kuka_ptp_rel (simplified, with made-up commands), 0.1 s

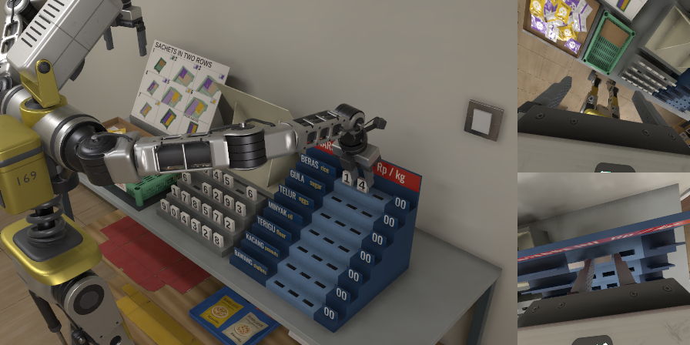R joints 101 51 -114 49 107 -63 -6, 609 -484 241, 36 0 -93, 1 -100 1, 37. L joints 133 45 -101 94 -59 108 -112, 403 221 469, 0 0 -100, 30 -95 0, 110. Torso joints 477. Base. Camera -445 -1208 1043, 59 61 -53, 71 -70 -2

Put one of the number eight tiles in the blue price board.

R: PTP_REL {A1 2.01, A2 2.31, A3 -0.40, A4 4.73, A5 -1.74, A6 -0.52, A7 2.61}
